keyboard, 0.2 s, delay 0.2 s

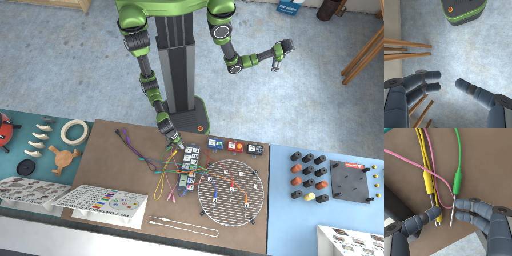R -115 1522 562, -6 100 4, -80 -7 60, 23, tips 0 -20 130, 12 19 130, -12 20 131. L 577 1434 1111, -12 96 -27, 11 28 95, 23, tips 0 21 129, 12 -20 131, -12 -19 131. Base. Camera 2389, 0 91 41, 100 0 0

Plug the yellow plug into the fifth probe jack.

-
